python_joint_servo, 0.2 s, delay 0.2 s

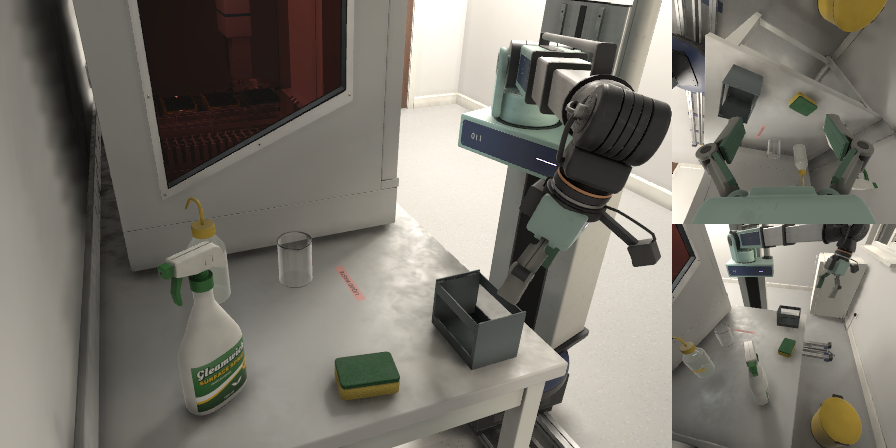R joints -41 98 144 186 -15 -104 114, 664 449 248, 8 -26 -96, 97 25 2, 96. Torso joints 630. Camera 1197 771 646, -51 -71 -48, -81 59 0
arm.servo_j([-0.707, 1.707, 0.144, 0.186, -0.262, -1.808, 1.983])
arm.gripper.move(0.096)
torso.move(0.630)

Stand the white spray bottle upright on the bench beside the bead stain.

arm.servo_j([-0.639, 1.649, 0.176, 0.217, -0.535, -1.827, 1.868])
arm.gripper.move(0.064)
